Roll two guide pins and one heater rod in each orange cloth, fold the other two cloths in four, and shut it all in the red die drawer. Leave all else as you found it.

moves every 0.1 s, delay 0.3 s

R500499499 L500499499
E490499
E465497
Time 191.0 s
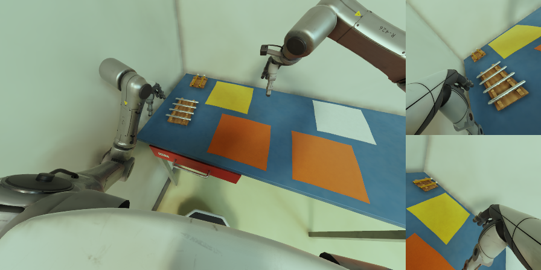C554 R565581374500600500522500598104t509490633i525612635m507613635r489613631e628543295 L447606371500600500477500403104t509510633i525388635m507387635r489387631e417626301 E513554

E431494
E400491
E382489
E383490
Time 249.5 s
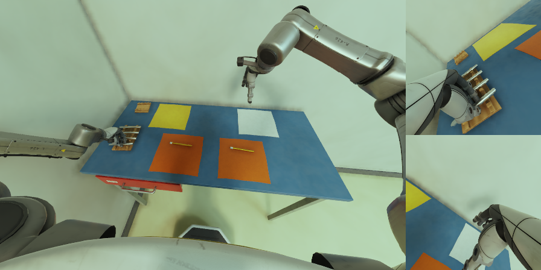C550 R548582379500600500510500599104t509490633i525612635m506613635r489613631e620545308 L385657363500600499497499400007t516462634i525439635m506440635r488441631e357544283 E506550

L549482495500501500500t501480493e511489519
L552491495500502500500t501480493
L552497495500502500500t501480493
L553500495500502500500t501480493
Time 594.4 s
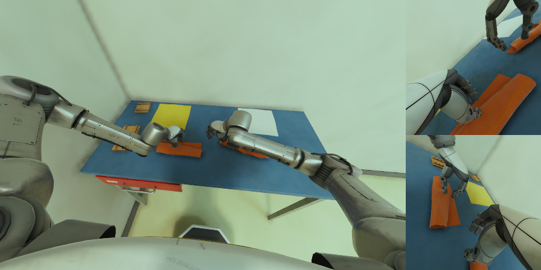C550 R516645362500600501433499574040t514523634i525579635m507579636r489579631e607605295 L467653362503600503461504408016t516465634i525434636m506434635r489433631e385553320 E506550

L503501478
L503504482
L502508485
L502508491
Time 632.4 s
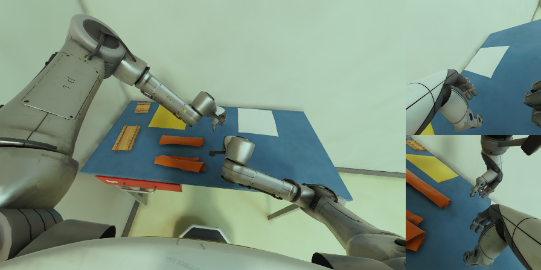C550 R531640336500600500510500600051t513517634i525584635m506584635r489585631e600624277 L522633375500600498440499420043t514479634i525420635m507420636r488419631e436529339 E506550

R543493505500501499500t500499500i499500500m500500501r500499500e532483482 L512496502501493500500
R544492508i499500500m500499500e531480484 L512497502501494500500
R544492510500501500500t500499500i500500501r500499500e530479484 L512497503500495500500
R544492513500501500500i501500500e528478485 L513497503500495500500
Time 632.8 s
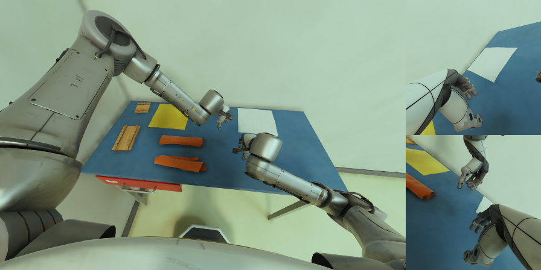C550 R551637337500600500510500599047t513519634i525582635m506583635r489584631e617618268 L528632377500600498448498414043t514479634i525420635m507420636r488419631e443528339 E506550

R544492515r500499500e525478487 L514497503500495500500
R544493516501502500500t500501500e521479489 L514497503501495500500
R542492518i500499500m500499500 L513497504501495500500
R540492519t500504500i499497500 L513497503500495500500
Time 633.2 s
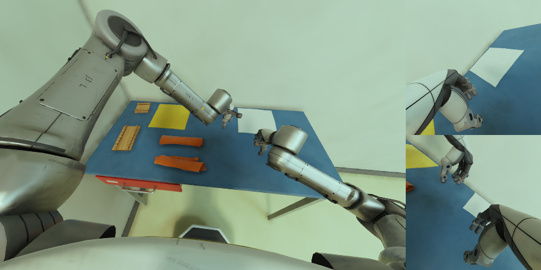C550 R570635343500600500511500599048t513519634i525582636m506583635r489583631e630610261 L533631379500600498456498410043t514479634i525420635m507420636r488419631e450528339 E506550

R537493519500501499500t500501500i500499500r500499500 L514498503500495500500
R534494519 L514498504501495500500e521501496
R532494520m500499500 L515497504501495499500
R527495519501501500500 L515497504500495499500
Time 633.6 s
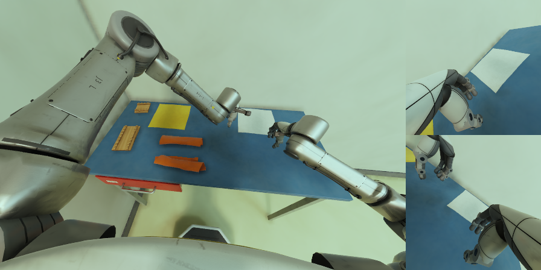C550 R588632351500600500513500599045t514521634i525581635m506582635r489583631e638600257 L540630381500600498462498407043t514479634i525420635m507420636r488419631e457528338 E506550

R523496518 L515498504500495500500
R520496519 L515498504501495500500
R519496520 L516497503501495500500
R517497521 L517498504500495500500
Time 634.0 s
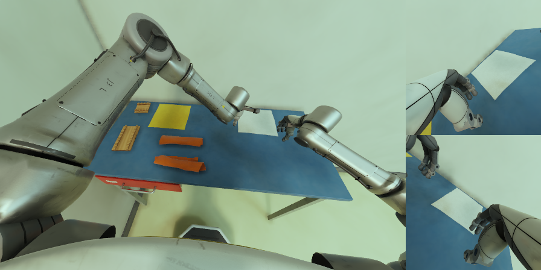C550 R601630360500600500514500599045t514520634i525581635m506581635r489582631e641595258 L546629383500600498470498405043t514479634i525420635m507420636r488419631e465528336 E506550

R515497522t500501500 L517498504500495500500
R513497523 L517499504501495500500e524509492
R511497524 L517498504501495500500e524509491
R509497524 L517498505501495500500e524513491
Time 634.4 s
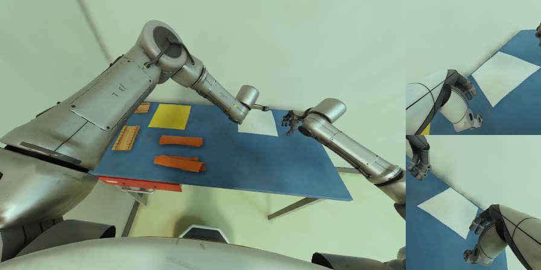C550 R610629369500600500514500599045t514520634i525581635m506581635r489582631e641592262 L554629385500600498477498403043t514479634i525420635m507420636r488419631e474531335 E506550

R507498523 L516499504500495500500
R503498514 L510498502
R500498504
hold
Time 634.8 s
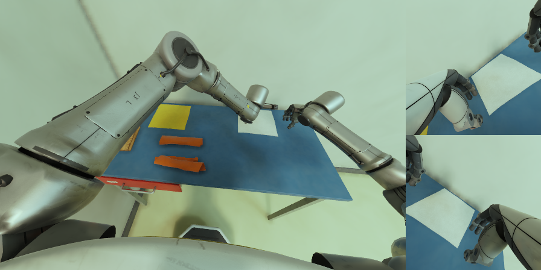C550 R614629380500600500514500599044t514521634i525581635m506581635r489582631e638591269 L562629388500600498484498401043t514479634i525420635m507420636r488419631e483535331 E506550

hold
hold
L499500499
hold
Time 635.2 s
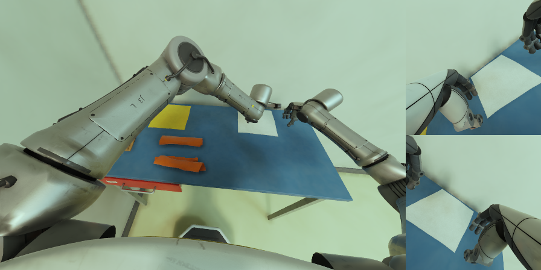C550 R615629382500600500514500599044t514521634i525581635m506581635r489582631e637591272 L564629388500600498486498401043t514479634i525420635m507420636r488419631e486536330 E506550

R498499499
R497499499
hold
hold
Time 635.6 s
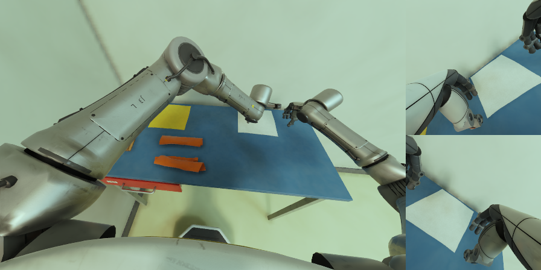C550 R615629382500600500514500599044t514521634i525581635m506581635r489582631e636591272 L564629388500600498486498401043t514479634i525420635m507420636r488419631e486537330 E506550

hold
B503500500
B511499500
B522499501
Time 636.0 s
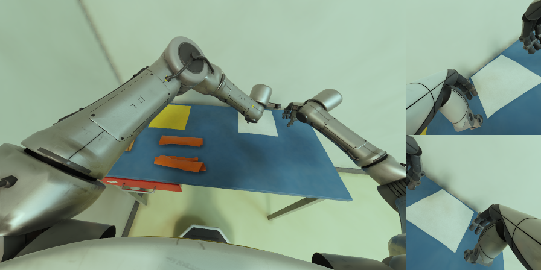C550 R615629382500600500514500599044t514521634i525581635m506581635r489582631e636591272 L564629389500600498486498401043t514479634i525420635m507420636r488419631e486537330 E506550

B532498501
B538498501
B541498501
B539498501
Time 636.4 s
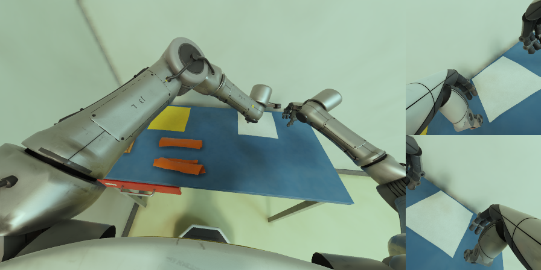C550 R615629384500600501514499599044t514521634i525581635m506581635r489582631e636591273 L564629390500600499486499401043t514479634i525420635m507420636r488419631e486537330 E506550

B534498501
B525499501
B514499500
hold
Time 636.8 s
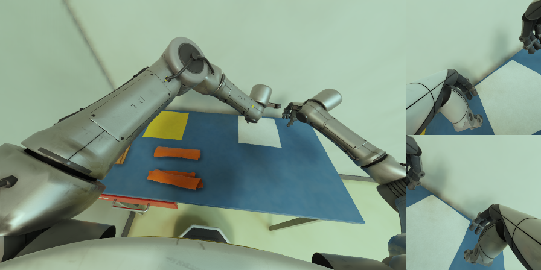C551 R615630382500600500514500599044t514521634i525581635m506581635r489582631e636591271 L564630388500600498486498401043t514479634i525420635m507420636r488419631e486536329 E506550

hold
hold
hold
hold
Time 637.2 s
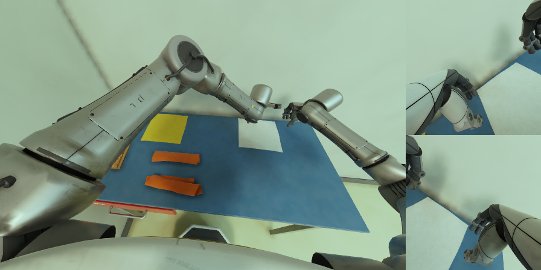C551 R615629382500600500514500599044t514521634i525581635m506581635r489582631e637591271 L564629388500600498486498401043t514479634i525420635m507420636r488419631e486536329 E506550

hold
hold
hold
hold
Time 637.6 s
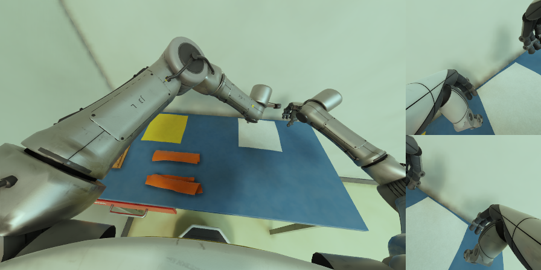C550 R615629383500600500514500599044t514521634i525581635m506581635r489582631e636591272 L564629389500600498486498401043t514479634i525420635m507420636r488419631e486537330 E506550

hold
R499501500 L498502499
R499508500e498509503 L499508499e503514499
R499516499e498518502 L499516499e503522499
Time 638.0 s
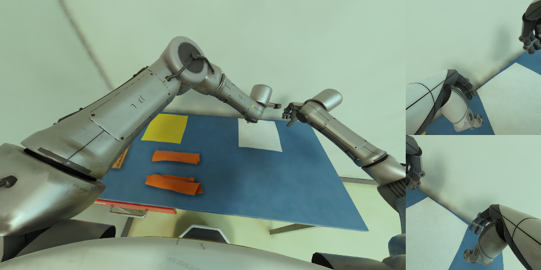C550 R615629382500600500514500599044t514521634i525581635m506581635r489582631e636591272 L564629389500600498486498401043t514479634i525420635m507420636r488419631e486537330 E506550

R499523498e498523502 L498523499e502527499
R499523499e498523502 L498523499e502528499
R499522499e498523502 L498522498e502528499
R498517499e499521503 L499518498e502524499
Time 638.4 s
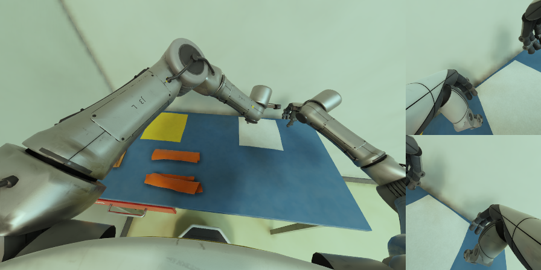C550 R615630383500600500514500599044t514521634i525581635m506581635r489582631e636590272 L564630389500600498486498401043t514479634i525420635m507420636r488419631e487536330 E506550

R498510499e500516503 L498511499e502518499
hold
hold
L499498498
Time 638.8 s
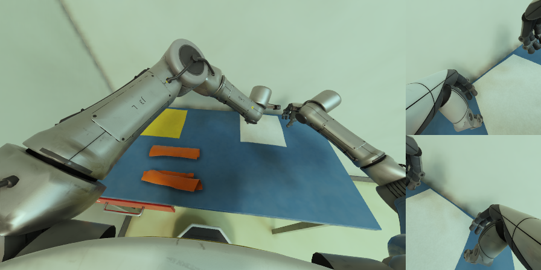C550 R615630382500600500514500599044t514521634i525581635m506581635r489582631e636590272 L564630388500600498486498401043t514479634i525420635m507420636r488419631e486537330 E506550

hold
hold
R499508502 L499507503
R499516504 L499515507
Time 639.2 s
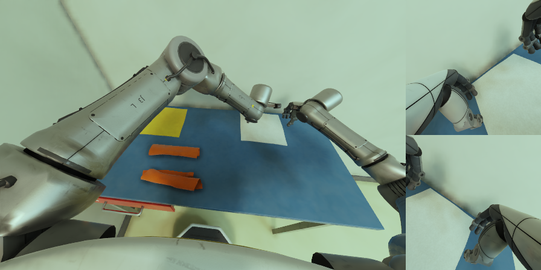C550 R615629383500600500514500599044t514521634i525581635m506581635r489582631e637590272 L564629389500600498486498401043t514479634i525420635m507420636r488419631e486536330 E506550

R500519504500501500500 L499519508
R500517504 L499517507
R499516503500501500500 L499515505500501500500
R498515502 L499514503
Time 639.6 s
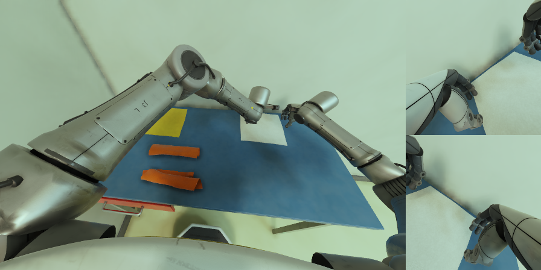C550 R615633384500600500514500599044t514521634i525581635m506581635r489582631e635592273 L564633391500600498486498401043t514479634i525420635m507420636r488419631e487540330 E506550

R499513501 L499514501
R499512501 L499513501
R499511501 L499511501e503521496
R499509500 L498510499e500522498
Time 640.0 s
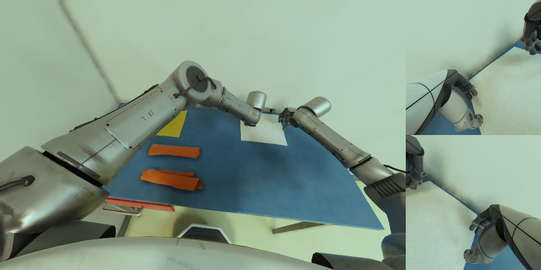C550 R615641386500600500515500599044t514521634i525581635m506581635r489582631e632596274 L564641393500600498485498401043t514479634i525420635m507420636r488419631e489550329 E506550

R499507499 L498507499e500517497
R499505499 L498506499e501517497
R499503499 L499504498e501515497
R499502499 L498503498e501514498
